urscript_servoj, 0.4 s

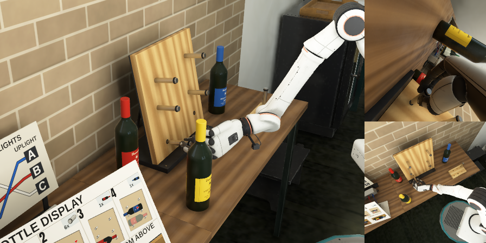R joints 15 37 117 -15 -62 -60, 780 -112 87, 87 -45 -19, 42 89 -15, 6, tips 21 52 176, 34 77 178, 9 83 178, -14 61 79, -31 59 72. Torso joints 489. Base. Camera 930 1244 897, -8 -88 -47, -100 8 2
servoj([0.2559, 0.6518, 2.0420, -0.2549, -1.0849, -1.0472])
rq_move(244)
set_thumb([0.021, 0.052, 0.176])
set_index([0.034, 0.077, 0.178])
set_middle([0.009, 0.083, 0.178])
set_ring([-0.014, 0.061, 0.079])
set_little([-0.031, 0.059, 0.072])
set_torso([0.489])
set_base([0.000, 0.000, 0.0000])

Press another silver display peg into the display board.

servoj([0.2584, 0.6575, 2.0306, -0.2619, -1.0812, -1.0431])
rq_move(255)
set_thumb([0.022, 0.071, 0.169])
set_index([0.032, 0.070, 0.175])
set_middle([0.008, 0.070, 0.172])
set_ring([-0.015, 0.061, 0.079])
set_little([-0.030, 0.059, 0.073])
